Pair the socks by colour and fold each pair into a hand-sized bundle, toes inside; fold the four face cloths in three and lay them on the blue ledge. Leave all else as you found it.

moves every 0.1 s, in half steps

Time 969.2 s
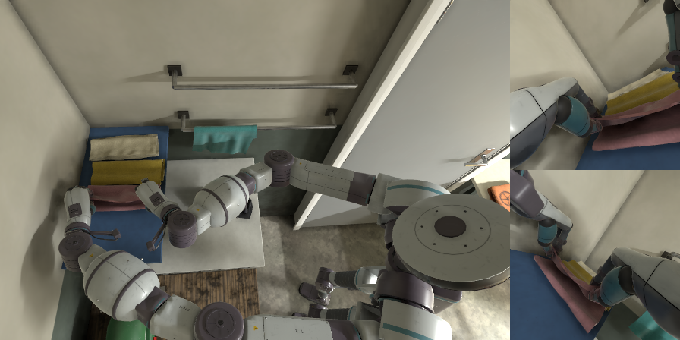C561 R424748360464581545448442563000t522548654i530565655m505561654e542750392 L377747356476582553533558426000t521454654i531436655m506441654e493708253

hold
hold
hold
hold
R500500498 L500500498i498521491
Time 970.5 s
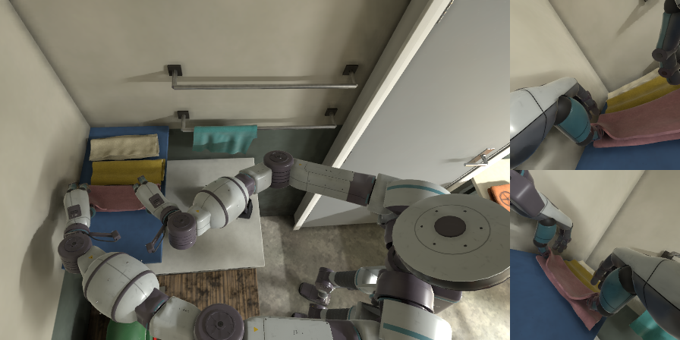C561 R425749359464582545448443564027t521534653i530582654m506582654e541750392 L377747355476582552534557425026t521466653i530418655m506419655e493708252

Rm500499500
Rt500501500
hold
L500500498
R504500497 L499500496
R505500493500498500500 L497498492
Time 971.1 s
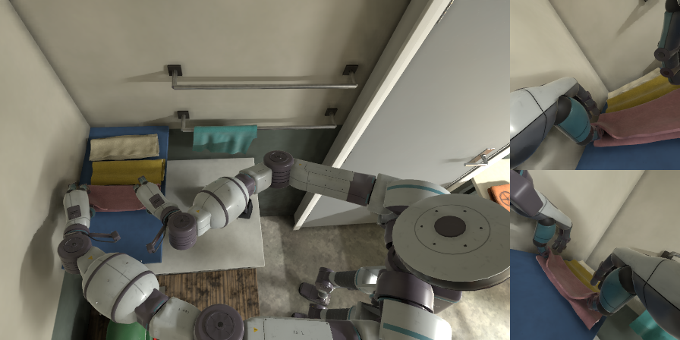C561 R425749359464582545448443563025t522535653i530581655m506581654e541751392 L377747354476582552534557425025t521465653i530419655m506419654e493708251

R509498490 L494498491
R512498490 L492498487500498500500
R516498487500498500500 L491498485498496498500
R516498485498496498500 L493498481
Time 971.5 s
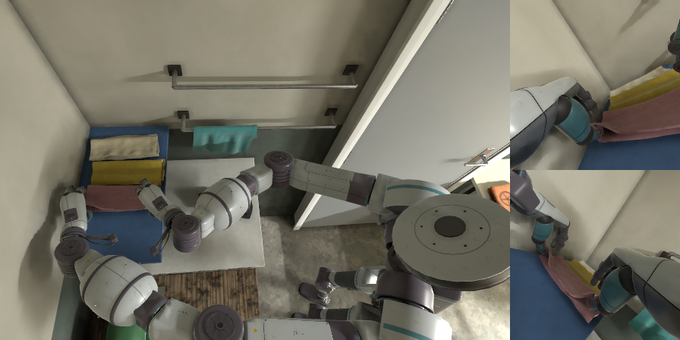C561 R428748356463582544447443563025t522535653i530581655m506581654e542751392 L375747351476583551535556425025t521465653i530419655m506419654e493707251

R518496485 L495496481498498500500
R518496485500498498500 L494496479498498500500
R518498485500496500500e503498508 L497494480500498500500
R518498485500494500500 L499496480500498500500
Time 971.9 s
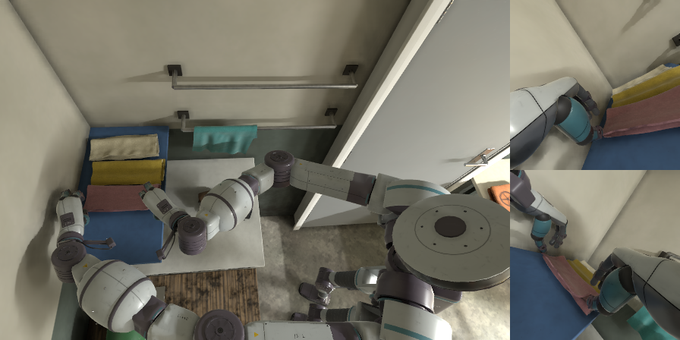C561 R431747353462582542445443561025t522535653i530581655m506581654e542752393 L374746347475583550536556426025t521465653i530419655m506419654e493706248

R518496487500494500500 L501498480500498500500
R518496485500494498500 L501498480
R516496485500494498500 L499496482500498500500
R514498486 L499496484
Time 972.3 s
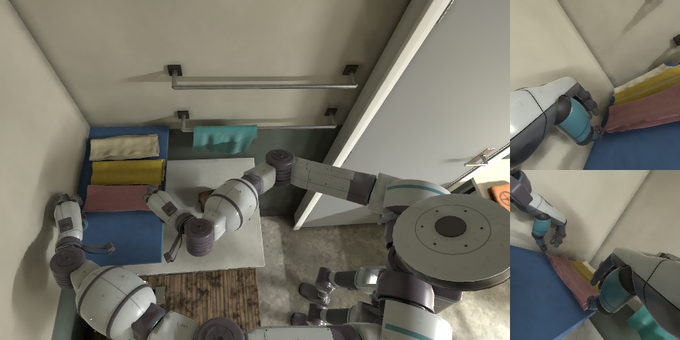C561 R435747350461583540442444559025t522535653i530581655m506581654e543753395 L374745343474583550537556426025t521465653i530419655m506419654e494705244

R509498492500498500500 L502498488
R507498495500498500500 L501498492
R504498497 L499498496
hold
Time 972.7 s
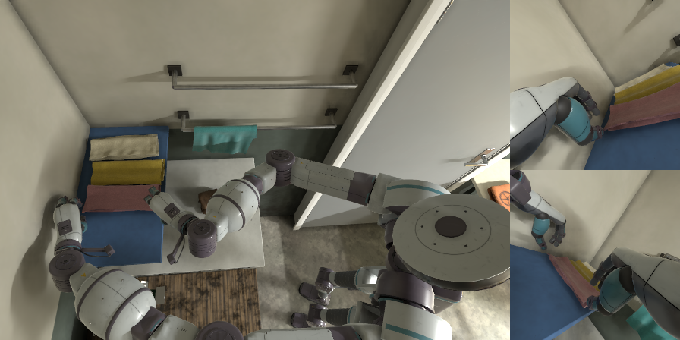C561 R436746349460583540442444558025t522535653i530581655m506581654e544753395 L375745341474583550537556426025t521465653i530419655m506419654e494704242

hold
R502492500500498502500t500496500i500504500m500504500 L506490499502498500500t500503500i500497500m500496500
R506484499503498504500t500492500i500507500m500508500 L512478498t500507500i500493500m500493500
R512474498505498505500t500490500i500510500m500510500 L521462494504498501500t500510500i500490500m500490500
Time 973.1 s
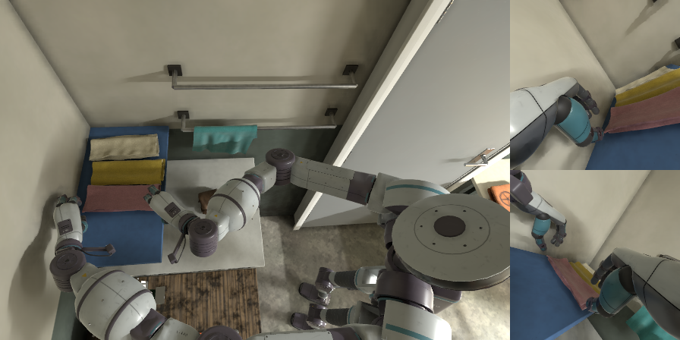C561 R436745349459582540442443557032t521532653i530584655m506585654e544753396 L375743341474582550538557427031t521468653i530416655m506416654e494702239

R516468497507496507500t500489500i500511500m500511500 L527456493507496503500t500511500i500490500m500490500
R516466497510496509500t500489500i500511500m500510500e503482520 L536452494507494505500t500507500
R516470499510496511500t500489500i500511500m500511500 L542450499507496505500e519458442
R516476499508496509500t500491500i500508500m500508500 L549450504507496505500
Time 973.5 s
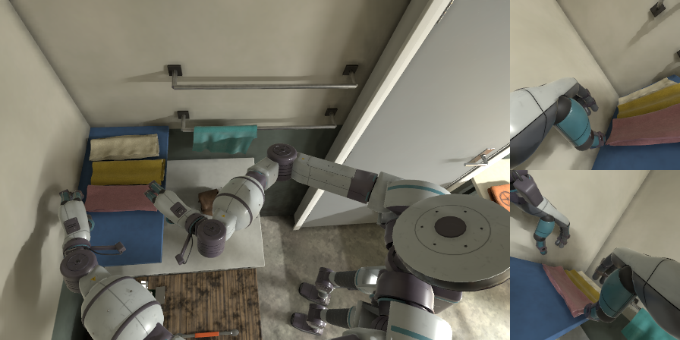C561 R440737348452576544444435551063t521516653i530600655m506600654e544750399 L384731340469579554538562432051t521478653i530406655m506406654e497695228

R516480501505496507500t500495500 L552452506507494503500
R517484503505496507500 L554456509507494503500
R516486501507496507500 L556458509507494503500
R514488500507496505500 L559460510505494503500
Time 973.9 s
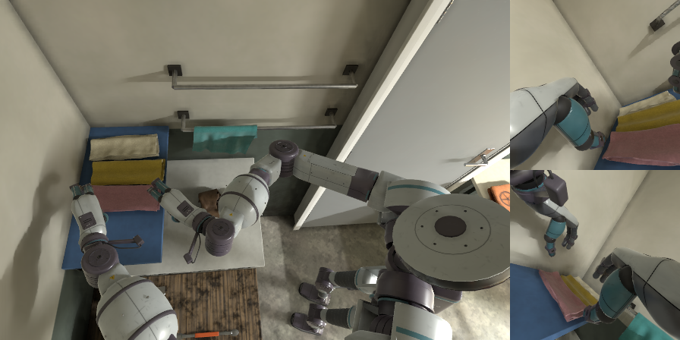C561 R443734349447572546446430547069t521513653i530603655m506603654e546749403 L394723342465575555540566436052t521478653i530406655m506406654e502687217

R514488500505496505500 L563462514505494503500
R514490502505496507500 L565466515505494503500
R514492502505494507500 L568470519507494503500
R514492502505494507500 L571470523507494503500
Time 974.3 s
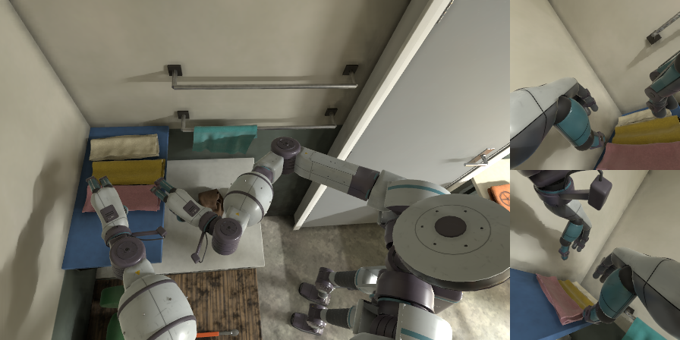C561 R446731349442567546448425542069t521513653i530603655m506603654e548749406 L409715346459572557542570442052t521478653i530406655m506406654e507681209

R512494502505496507500 L571474525505494503500
R511498502505498505500 L567480523505496503500
R508498501505498505500 L558486521505496503500
R506500499505498503500 L543494517
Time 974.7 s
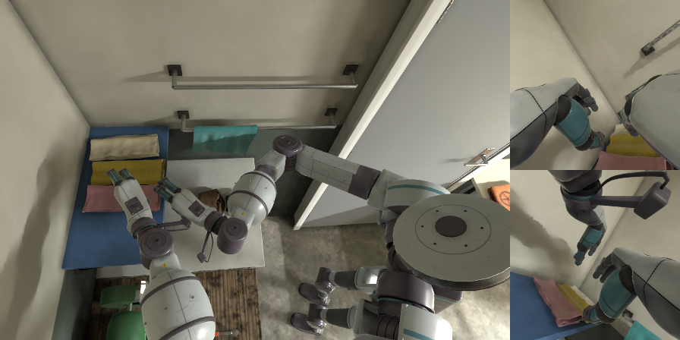C561 R448730349438562548451422538069t521513653i530603655m506603654e550749409 L423710351455569557542573446052t521478653i530406655m506406654e509679205

R504500499502498502500 L531496513502498502500
R502500502e503494508 L517498507
hold
hold
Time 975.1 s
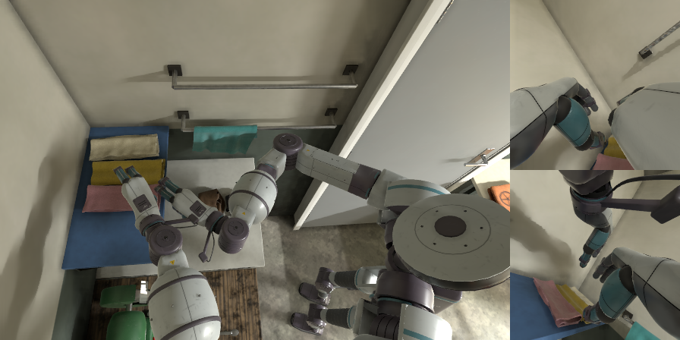C561 R449730349437562547451421537069t521513653i530603655m506603654e551748410 L426710352454568558542573447052t521478653i530406655m506406654e510679204

hold
hold
Re502532488
Re504564475
Re507580466
